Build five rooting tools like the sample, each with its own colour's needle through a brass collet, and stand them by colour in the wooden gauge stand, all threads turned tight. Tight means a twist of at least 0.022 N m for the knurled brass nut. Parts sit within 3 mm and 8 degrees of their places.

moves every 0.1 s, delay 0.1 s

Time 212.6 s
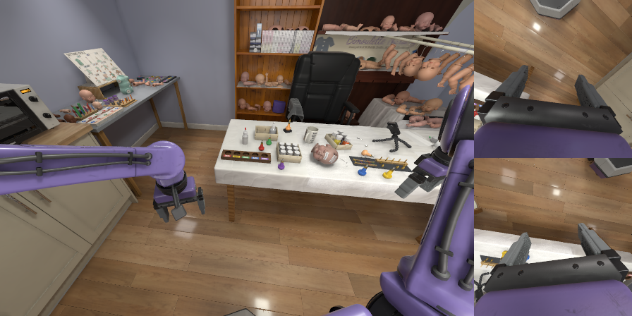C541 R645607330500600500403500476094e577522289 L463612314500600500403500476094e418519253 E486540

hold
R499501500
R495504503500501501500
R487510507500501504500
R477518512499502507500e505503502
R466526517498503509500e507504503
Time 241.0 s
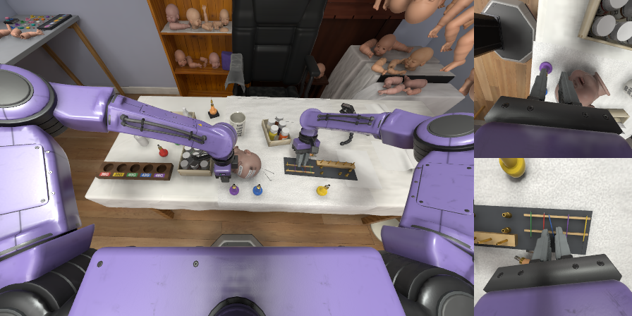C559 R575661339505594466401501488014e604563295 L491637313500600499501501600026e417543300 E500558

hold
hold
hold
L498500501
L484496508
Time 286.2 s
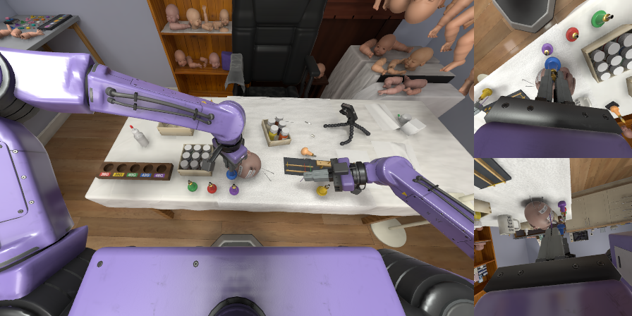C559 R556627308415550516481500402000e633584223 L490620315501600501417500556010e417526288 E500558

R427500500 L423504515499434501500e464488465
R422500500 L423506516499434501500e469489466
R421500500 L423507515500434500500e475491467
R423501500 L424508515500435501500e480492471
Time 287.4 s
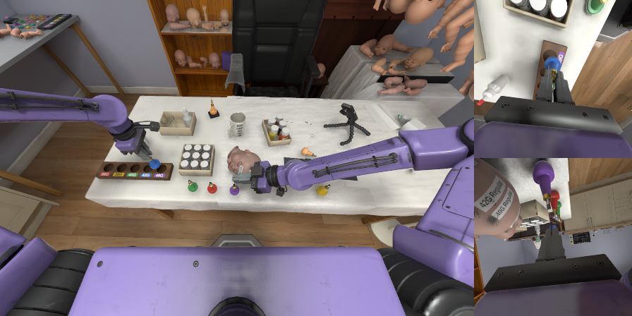C559 R499633308415550516481500402000e610553288 L411631332501600500520499402010e400522270 E500558

L475521505500479501500e500509513
L488514502501491501500e500506509
hold
hold
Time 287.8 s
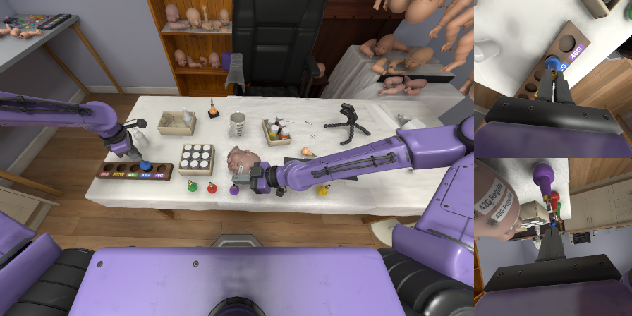C559 R499633308415550516481500402000e610553288 L403637334501600500544500410010e400524273 E500558

L500500499
hold
hold
hold
R500501501 L501500500
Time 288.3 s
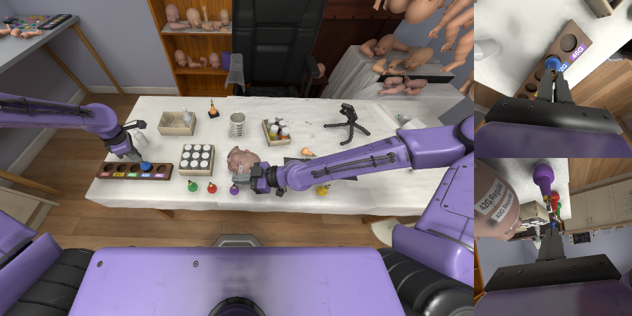C559 R499633308415550516481500402000e610553288 L402638334500600501545500411010e400524273 E500558

R501503501
R501506501
R501508500 L500501500499497500500
R500513500 L500503500499480500500
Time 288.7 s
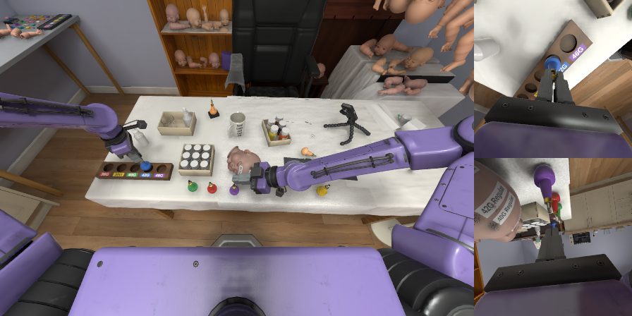C559 R499635308415550516481500402000e610555289 L402638334500600500545500411010e400524274 E500558

R500517499 L500506499500465500500e516496511
R500517500 L500510499500468500500
R500515500 L500513500
R500509500 L500514500
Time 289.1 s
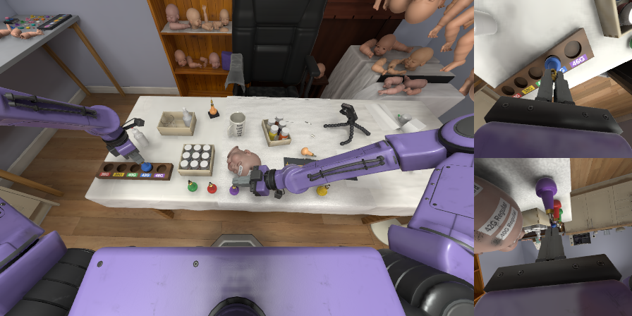C559 R499641308415550516481500402000e608559291 L402641334500600500572500431010e404524277 E500558

R500504500500500500514 L499512500500503500500
L500508500501523500500
R502500499 L500505500500546500500e478512492
R507499499 L500503500500562500500e470516487
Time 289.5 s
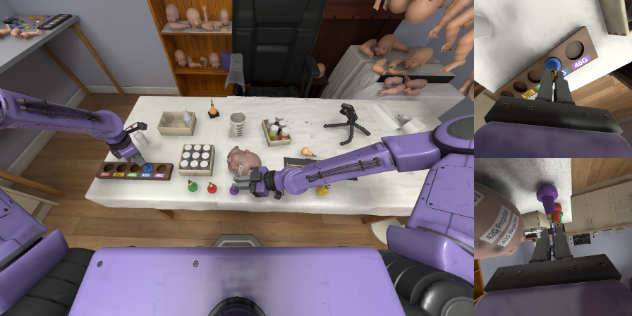C559 R499642308415550516481500402015e609560291 L402645334500600500554500416010e401527278 E500558

R515498498500500499500 L500504500500568500500
R528497500499499497500 L500504500500569499500e468521486
R544498504499498493500 L500505500500569500500e470523486
R562501512498498487500 L500505500500569500500e471526487
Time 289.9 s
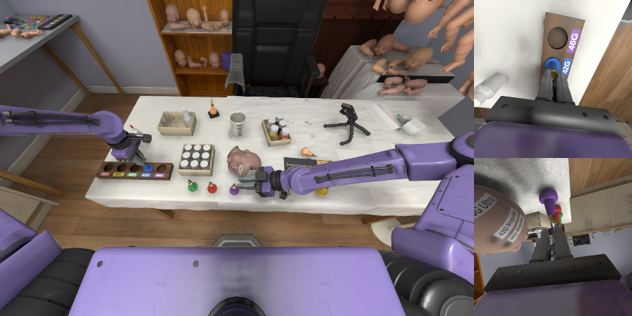C559 R508641308416553515482500402015e622568279 L402645334500600500474500404010e390533273 E500558

R574503518497497482500 L500505499500569500500e474526487
R576503522497496479500 L499505500500569500500e476526488
R576503526496496477500 L499505500499569499500e479526489
R577503528497496476500 L499505500499569500500e481526490
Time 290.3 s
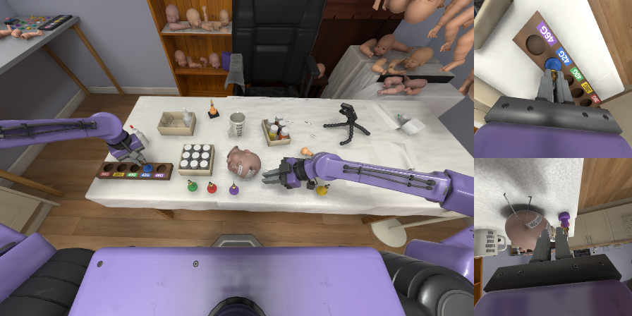C559 R534642315431572510486500401015e632571260 L402645334500600500410500456010e382542269 E500558

R579504530497496475500 L500505500500569500500e484525491
R579503530497495474500 L500505500500569500500e486524492
R579503530497495474500 L500505500500569500500e488522492
R579502530498496474500 L499505500500568500500e490521494
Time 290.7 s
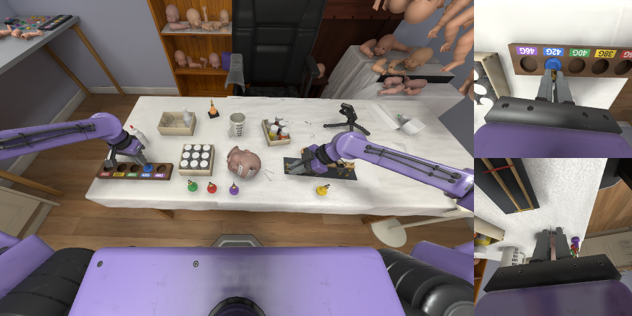C559 R563644325455589504491500400015e632569257 L402645334499600500408499538010e376550265 E500558

R579502530498496474500 L500505500500568499500e492519495
R578503530498496474500 L500505500499569500500e493517496
R574504529499496476500e494493516 L500505500499569500500e494516496
R563508525499497479500e494497516 L500505500499569500500
